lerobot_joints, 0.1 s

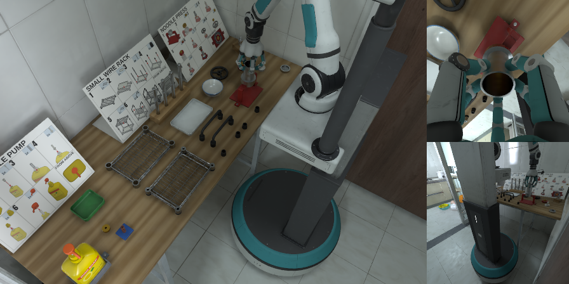R joints 27 24 128 0 28 170, 422 -184 948, 0 0 -100, -95 30 0, 46, tips 0 -32 146, 30 -10 146, 19 25 146, -18 25 146, -30 -10 146. Torso joints 761. Base. Camera -117 936 2093, 32 -48 -82, -83 -56 1
{"j1.pos": 27.0, "j2.pos": 23.7, "j3.pos": 127.7, "j4.pos": 0.1, "j5.pos": 28.5, "j6.pos": 170.4, "grip.pos": 29, "thumb_x.pos": 0.0, "thumb_y.pos": -32.0, "thumb_z.pos": 145.9, "index_x.pos": 30.2, "index_y.pos": -9.9, "index_z.pos": 145.9, "middle_x.pos": 18.5, "middle_y.pos": 24.8, "middle_z.pos": 146.4, "ring_x.pos": -17.9, "ring_y.pos": 25.0, "ring_z.pos": 146.0, "little_x.pos": -29.5, "little_y.pos": -9.9, "little_z.pos": 146.5, "t1.pos": 761.4, "forward.pos": 0.0, "left.pos": 0.0, "turn_left.pos": 0.0}

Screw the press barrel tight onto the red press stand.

{"j1.pos": 27.0, "j2.pos": 23.5, "j3.pos": 127.7, "j4.pos": 0.0, "j5.pos": 28.7, "j6.pos": 170.1, "grip.pos": 29, "thumb_x.pos": 0.0, "thumb_y.pos": -33.0, "thumb_z.pos": 145.9, "index_x.pos": 31.2, "index_y.pos": -9.9, "index_z.pos": 145.9, "middle_x.pos": 18.5, "middle_y.pos": 25.8, "middle_z.pos": 146.4, "ring_x.pos": -17.9, "ring_y.pos": 26.0, "ring_z.pos": 146.0, "little_x.pos": -30.5, "little_y.pos": -9.9, "little_z.pos": 146.5, "t1.pos": 761.5, "forward.pos": 0.1, "left.pos": 0.1, "turn_left.pos": 0.0}
